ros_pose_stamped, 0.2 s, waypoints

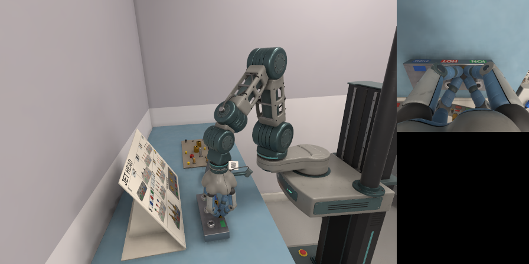R 452 170 58, 2 -2 -100, 65 76 -1, 8, tips 0 -13 158, 14 0 157, 0 15 158, -13 0 157. Base. Camera 521 764 568, -2 -94 -35, -100 5 -6
pose: {position: {x: 0.4517, y: 0.1695, z: 0.0580}, orientation: {x: 0.344, y: 0.939, z: -0.008, w: 0.013}}
gripper: {position: 0.0084}
thumb: {thumb_x: 0.0000, thumb_y: -0.0127, thumb_z: 0.1577}
index: {index_x: 0.0145, index_y: 0.0000, index_z: 0.1573}
middle: {middle_x: 0.0000, middle_y: 0.0147, middle_z: 0.1576}
ring: {ring_x: -0.0133, ring_y: 0.0000, ring_z: 0.1570}
base: {forward: 0.0000, left: 0.0000, turn_left: 0.000}

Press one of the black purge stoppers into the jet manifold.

pose: {position: {x: 0.4517, y: 0.1696, z: 0.0539}, orientation: {x: 0.341, y: 0.940, z: -0.008, w: 0.013}}
gripper: {position: 0.0000}
thumb: {thumb_x: 0.0000, thumb_y: -0.0045, thumb_z: 0.1536}
index: {index_x: 0.0033, index_y: 0.0010, index_z: 0.1511}
middle: {middle_x: 0.0010, middle_y: 0.0016, middle_z: 0.1505}
ring: {ring_x: -0.0041, ring_y: 0.0010, ring_z: 0.1518}
base: {forward: 0.0003, left: 0.0000, turn_left: 0.001}
